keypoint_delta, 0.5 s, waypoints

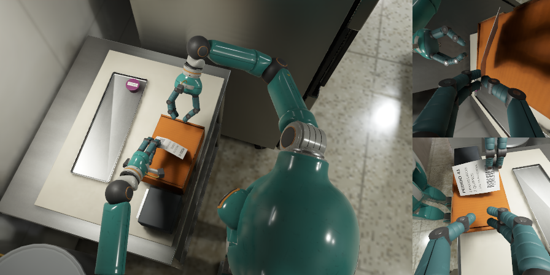R -76 1023 511, -26 75 -61, -92 0 38, 19, tips 0 -19 146, 12 18 147, -12 18 147. L -158 1018 403, 28 53 80, -16 85 -51, 0, tips 0 8 145, 12 -6 146, -12 -6 147. Base. Camera 1186, 1 92 39, 100 -1 0

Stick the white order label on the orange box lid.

R501499432489508511481500514t500500500i500500500m500500500 L500519500t500496498i500503499m500505498 B500500500
